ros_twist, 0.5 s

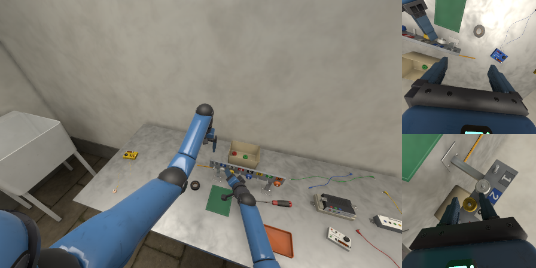R 655 -65 123, 86 29 -41, 9 70 71, 46. L 681 93 287, 0 0 -100, 0 100 0, 94. Base. Camera 113 14 899, 73 12 -67, 17 -99 0

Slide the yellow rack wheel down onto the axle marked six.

right_twist: {linear: {x: 0.001, y: 0.001, z: 0.000}, angular: {x: 0.00, y: 0.00, z: 0.00}}
right_gripper: {position: 0.000}
left_twist: {linear: {x: 0.000, y: 0.000, z: 0.000}, angular: {x: 0.00, y: 0.00, z: 0.00}}
left_gripper: {position: 0.094}
cmd_vel: {linear: {x: 0.000, y: 0.000}, angular: {z: 0.000}}
